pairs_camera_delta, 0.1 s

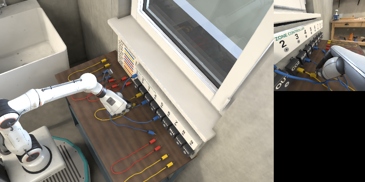R -41 77 1368, 45 15 88, 58 70 -42, 0, tips 20 57 177, 24 73 178, 9 64 89, -14 61 79, -31 60 72. Base. Camera 1248, 7 -55 -83

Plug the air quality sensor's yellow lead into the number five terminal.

position x=+3 y=+0 z=+6 rotation rx=-1.1 ry=-3.9 rz=-3.5 grip=+1 thumb thumb_x=+3 thumb_y=+21 thumb_z=-7 index index_x=+3 index_y=-20 index_z=-8 middle middle_x=+0 middle_y=+0 middle_z=+0 ring ring_x=-1 ring_y=+1 ring_z=+0 little little_x=+1 little_y=+0 little_z=+0 | base forward=+0 left=+0 turn_left=+0.0
